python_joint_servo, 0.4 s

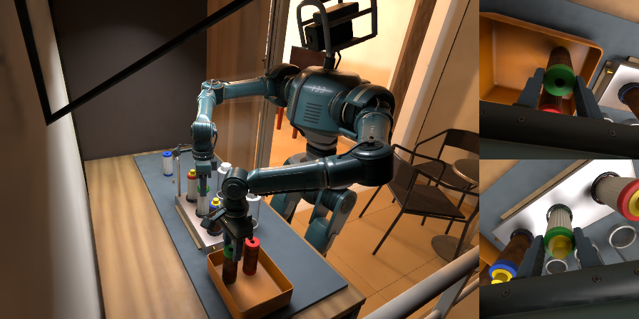R joints 86 10 -98 73 -91 80 -97, 505 -4 153, -1 1 -100, -33 -94 0, 40. L joints 85 42 -103 79 -91 74 -141, 533 263 122, 0 1 -100, 2 -100 -1, 41. Torso joints 482. Base. Camera 824 744 671, -47 -77 -44, -87 49 7
right.servo_j([1.494, 0.168, -1.707, 1.271, -1.589, 1.403, -1.692])
right.gripper.move(0.040)
left.servo_j([1.491, 0.729, -1.793, 1.376, -1.580, 1.296, -2.466])
left.gripper.move(0.041)
torso.move(0.482)
base.move(0.000, 0.000, 0.000)

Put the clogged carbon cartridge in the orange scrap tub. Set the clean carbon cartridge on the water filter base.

right.servo_j([1.493, 0.169, -1.708, 1.272, -1.590, 1.402, -1.693])
right.gripper.move(0.057)
left.servo_j([1.491, 0.730, -1.794, 1.379, -1.582, 1.294, -2.464])
left.gripper.move(0.056)
